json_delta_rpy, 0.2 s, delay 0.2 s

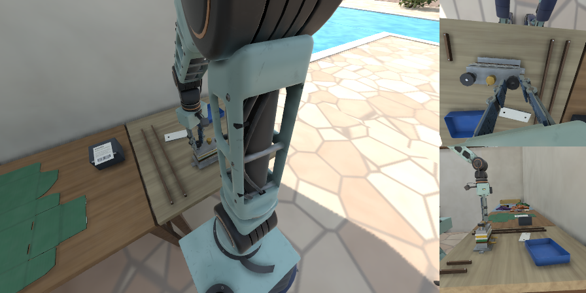R 389 -49 149, 0 0 -100, -33 95 0, 34. Camera -15 94 625, 54 -34 -77, -54 -84 0

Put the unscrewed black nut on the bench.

{"arm": {"position": {"x": -0.2, "y": 0.4, "z": 0.1}, "rotation": {"roll": 0.0, "pitch": 0.0, "yaw": 25.6}, "grip": 0.18}}
